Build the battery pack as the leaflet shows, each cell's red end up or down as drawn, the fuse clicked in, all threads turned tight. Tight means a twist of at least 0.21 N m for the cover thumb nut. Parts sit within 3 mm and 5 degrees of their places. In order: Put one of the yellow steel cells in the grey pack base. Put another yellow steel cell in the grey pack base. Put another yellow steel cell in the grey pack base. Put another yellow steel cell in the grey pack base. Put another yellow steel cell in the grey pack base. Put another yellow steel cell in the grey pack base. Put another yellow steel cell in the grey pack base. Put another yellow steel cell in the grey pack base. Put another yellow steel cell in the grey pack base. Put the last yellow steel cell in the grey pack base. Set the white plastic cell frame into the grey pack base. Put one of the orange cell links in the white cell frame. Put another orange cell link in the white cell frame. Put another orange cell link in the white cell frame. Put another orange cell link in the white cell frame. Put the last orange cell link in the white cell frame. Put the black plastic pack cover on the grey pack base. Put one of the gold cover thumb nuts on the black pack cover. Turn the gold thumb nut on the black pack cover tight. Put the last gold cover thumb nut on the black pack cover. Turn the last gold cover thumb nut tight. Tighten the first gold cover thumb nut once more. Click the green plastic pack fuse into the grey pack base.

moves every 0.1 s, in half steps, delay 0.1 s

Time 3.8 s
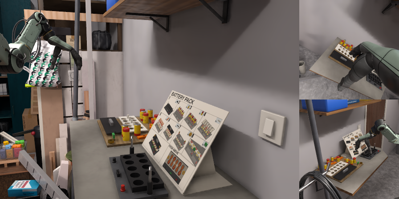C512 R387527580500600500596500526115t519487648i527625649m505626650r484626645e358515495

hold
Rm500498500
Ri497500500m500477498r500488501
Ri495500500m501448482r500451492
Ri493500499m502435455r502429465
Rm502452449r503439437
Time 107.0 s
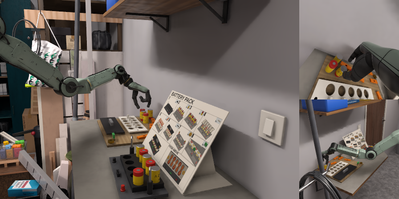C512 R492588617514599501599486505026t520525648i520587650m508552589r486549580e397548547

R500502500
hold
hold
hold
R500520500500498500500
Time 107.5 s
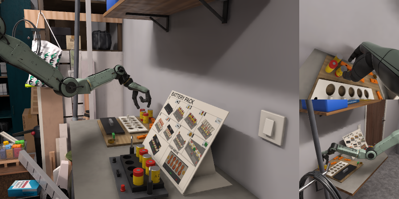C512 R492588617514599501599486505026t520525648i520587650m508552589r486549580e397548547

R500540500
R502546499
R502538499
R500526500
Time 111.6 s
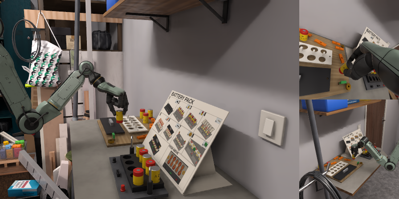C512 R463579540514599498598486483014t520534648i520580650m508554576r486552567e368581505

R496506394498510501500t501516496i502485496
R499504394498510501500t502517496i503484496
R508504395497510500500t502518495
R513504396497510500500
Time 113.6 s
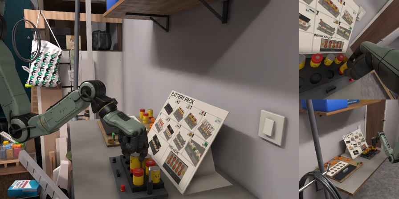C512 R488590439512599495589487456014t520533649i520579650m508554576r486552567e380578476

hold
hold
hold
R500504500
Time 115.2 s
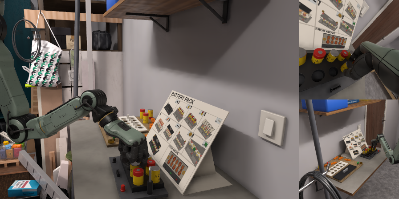C512 R488598439511599495589488455014t520533649i521579650m508554576r486552567e378579477

Rt501507499i501494499
Rt499500500i500499500
Rt500499500i500501500
hold
Rt500499500i500501500
Ri500501500
Rt500495500i499505500m500500501r500500501
Rt500493500i499506500m500499506r500498506
Rt500495500m500500507r500497508
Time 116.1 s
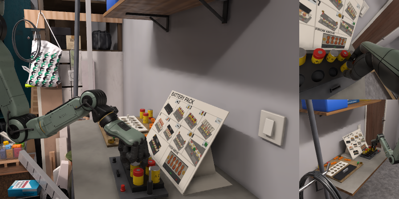C512 R488598439511599495589488455021t519529649i520584650m508554577r486551567e378579477

Ri500502500m500500507r500497508
Rm500500507r500499507
Rm500498505
R500484500m500499504
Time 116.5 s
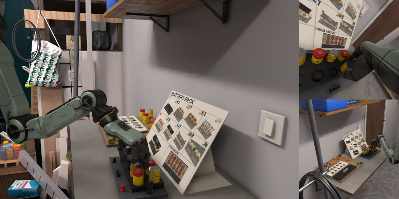C512 R488598439511599495589488455026t519525649i520587650m508553586r487548577e378579477

R500458500m500500502r500500501
R501434507m500501502r500500501
R499422518500498500500
R501424540
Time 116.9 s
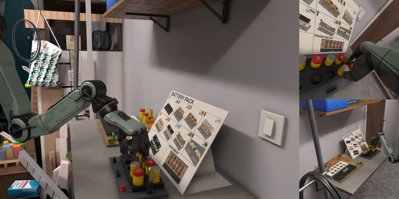C512 R488587440512599495589487456026t519525649i520588650m508552589r486548579e381578476

R504440568501496502500
R506462586501494502500
R506484599500494500500
R505498605500494500500
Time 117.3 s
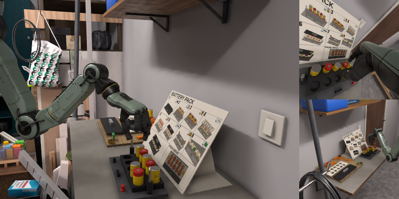C512 R489576456512599495590487458026t519525649i520588650m508553590r486548580e386576479

R504504606500494500500
R504504606500494500500
R505504605501492502500
R506504606501492502500
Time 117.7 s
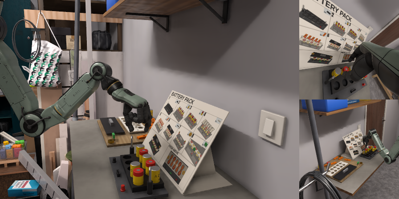C512 R490577479512599495592487463026t519525649i520588650m508553590r486548580e385577488

R506502606500494500500
R505502605500494500500
R504504606502494499500
R504504606502494499500
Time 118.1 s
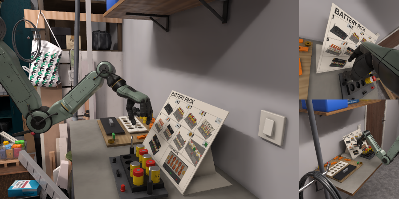C512 R491577502512599495593487467026t519525649i520588650m508553590r486548580e387576496

R505504605500492500500
R505502605500492500500
R505502605502494499500
R505504605502494499500
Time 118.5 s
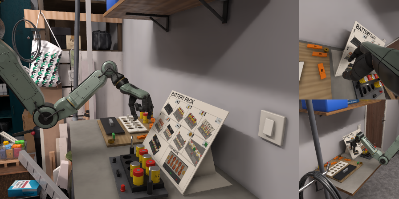C512 R492578526513599496595486472026t519525649i520588650m508553590r486548580e388574505

R505504605500494500500
R504502606500494500500
R504502606502492499500
R505502605502492499500
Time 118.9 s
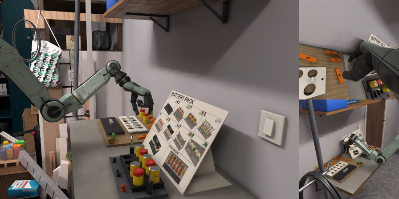C512 R493579549513599496596486476026t519525649i520588650m508553590r486548580e391570516

R504502603502494499500
R505502605502494499500
R505504605500494500500
R505504605500494500500
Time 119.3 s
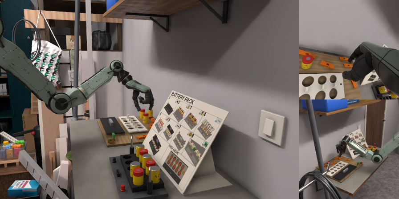C512 R495580573514599497597486480026t519525649i520588650m508553590r486548580e394564527

R505502605502492499500
R504504603502492499500
R503510599502494499500
R503524579502496499500
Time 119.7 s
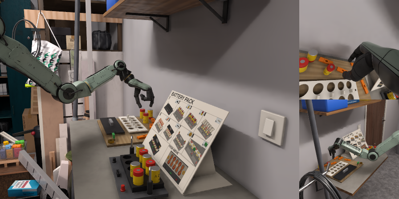C512 R496581596514599497598486485026t519525649i520588650m508553590r486548580e397554539

R503540546
R501540517
R501520502503498500500
hold
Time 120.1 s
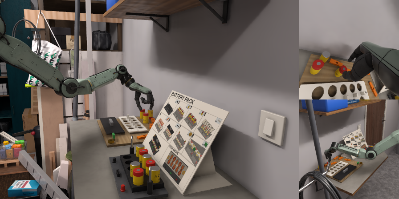C512 R496588605514599497598486486026t519525649i520588650m508553590r486548580e398549545

R500500497502500499500
hold
hold
hold
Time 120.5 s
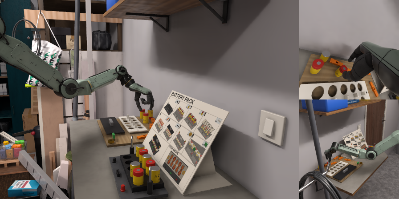C512 R496588605514599498598486487026t519525649i520588650m508553590r486548580e398550545

hold
R502520499
R503540500
R500546500
R500538500
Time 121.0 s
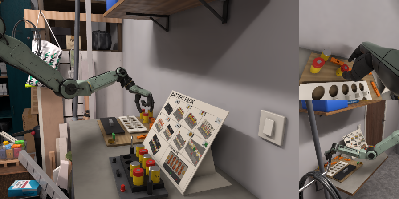C512 R496593604514599498598486487026t519525649i520588650m508553590r486548580e398550544

R500526500
R500512500
hold
hold
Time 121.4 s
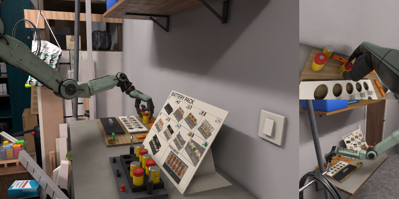C512 R496598605514599498598486487026t519525649i520588650m508553590r486548580e398550544

R500500500
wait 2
Rt500504500i500497500
Rt500506500i500495500
hold
Rt500505500i500495500
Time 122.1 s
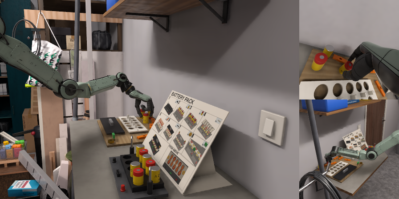C512 R496599605514599498598486487022t519528649i520585650m508553590r486548580e398551544

Rt500505500i500495500
Rt500501500i500498500
Rt501506498i501494498m500500499r500500499
Rt501514496i502487496m500500496r500500496
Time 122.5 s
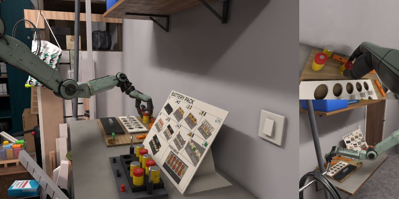C512 R496599605514599498598486487017t519531649i520581650m508553590r486548580e398551544

R499486493t502518495i503484496
R499458483t502521494i503482495m500500496r500500496
R497446457500502500500t502522493i503480494m500500496r500500497
R493454422500506500500t502523493i502479493m500500496r500500497
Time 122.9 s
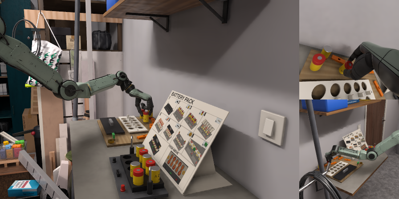C512 R496595603514599498598486487014t520533648i521579650m508553586r486548576e397552543

R491468401500508500500t502522494i502479494m500500496r500501497
R492476392498508501500t503521494i503480494m500500496r500501497
R492478392498508501500
R492480392498508501500t503520495i503482495m500500497r500501497
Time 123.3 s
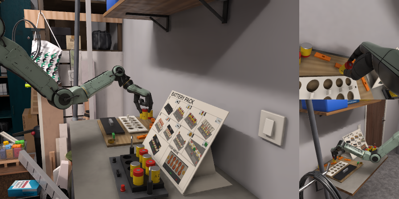C512 R495587583514599498597485482014t519533648i520579650m508553581r486549572e394561532

R491480391498510501500t503519495i503483495m500501497r500501497
R491478391498510501500t502518495
R493478389498508501500t502517496i502484496m500501498r500501498
R494478391498508501500i502485496r500501499
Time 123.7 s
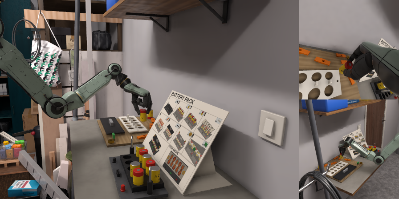C512 R493582559514599497596486476014t519533648i521579650m508554577r486550568e391568521

R494478391498508501500t502516496
R491478391498510501500i502486496
R491478391498510501500t502515496
R492478392500508500500t502514496i502487496
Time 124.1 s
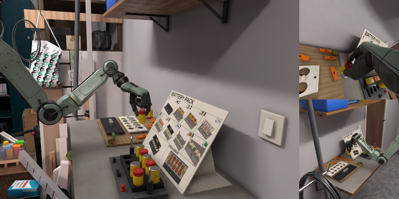C512 R491577535514599496594486470015t519533649i521579650m508554576r486551567e389572511

R492480392500508500500i502487497
R492478392498508501500
R492478392498508501500t503517496i502486497
R492478392498510501500i502484496
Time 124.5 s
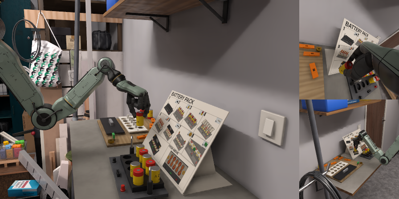C512 R489573511513599496592486465015t520533648i521580650m508554576r486551567e388575502

R492478392497510500500
R492476392497508500500t502515496i502485496
R492478392500508500500t501514496i502487496
R491476393500508500500t501513497i502488497
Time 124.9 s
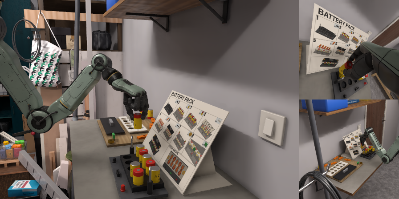C512 R488568487513599494590486459015t520533649i520580650m508554576r486551567e389575493

R491480393498508501500
R492484395498508501500t502514496
R492502405500508500500i502487497
R494528421499506498500
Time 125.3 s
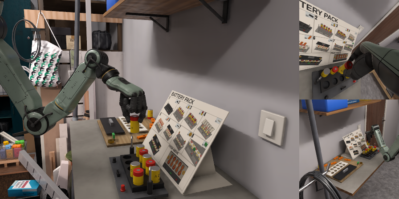C512 R486564464512599494588486454015t520533649i521579650m508554576r486551567e391574484

R496550445497504500500
R496562472
R498568491499502498500
R500570500
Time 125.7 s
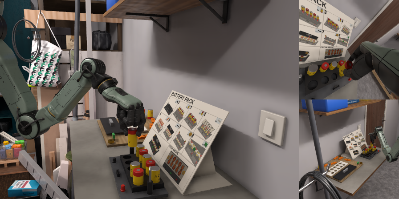C512 R485574451512599493586486451015t520533648i521580650m508554576r486551567e386576480

R500566503
R500560503
R498544501
R498518501
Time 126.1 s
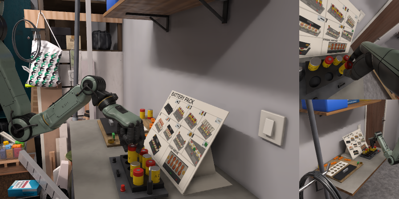C512 R485588451512599493586486451015t520533648i521580650m508554576r486551567e377580482

hold
R500498500
hold
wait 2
R498504501
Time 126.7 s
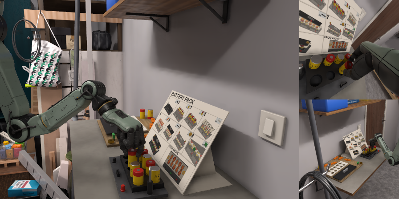C512 R485591451512599493586486451015t520533648i521580650m508554576r486551567e376580482

R497510500
R499510498
R500506500
R500506500
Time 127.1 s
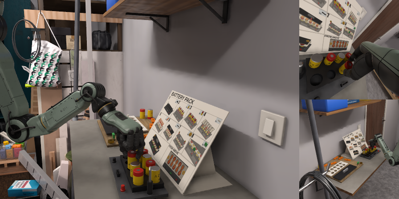C512 R485593451512599493586486451015t520533648i521580650m508554576r486551567e375580482

R498508501
R498510501
R500514500
R500516500
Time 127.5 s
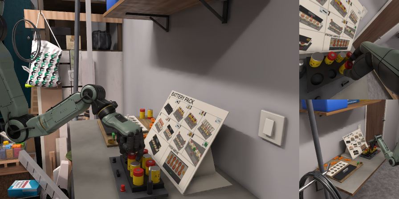C512 R485595451512599493586486451015t520533648i521580650m508554576r486551567e374581482

R500516500
hold
R500502500
Rt502515497i502486496
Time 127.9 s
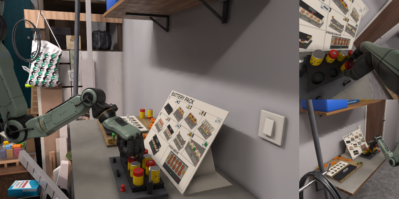C512 R485598451512599493586486451015t520533648i521580650m508554576r486551567e373581483

hold
hold
Rt501508498i501493498
Rt500500499i500501500
hold
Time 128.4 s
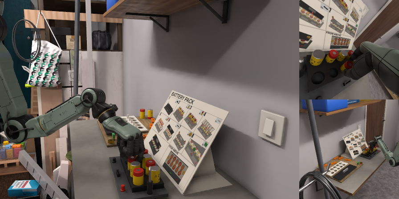C512 R485598451512599493586486451015t520533649i521580650m508554576r486551567e373581483

Rt500499500i500501500
hold
Rt500499500i500501500
Rt500495500i499505500m500500501r500500501
Rt500493500i499506500m500499506r500498506
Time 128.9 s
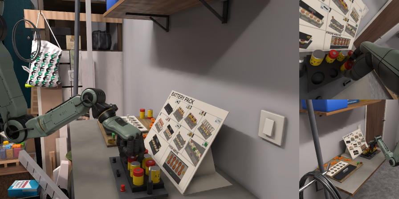C512 R485598451512599493586486451019t520531648i521582650m508554576r486551567e373581483

Rt500495500i499504500m500498509r500499506
Rm500498509r500499506
R498484501m499500507r500499506
R498458501m499500505r500499506
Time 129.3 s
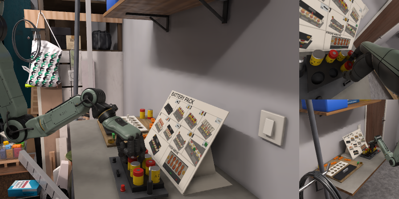C512 R485598451512599493586486450025t520525648i520587650m508552585r486550574e373581483

R501434507498498501500r500499504
R502420519500496503500
R505424539500492503500m500501501
R507440565497484502500r500500501
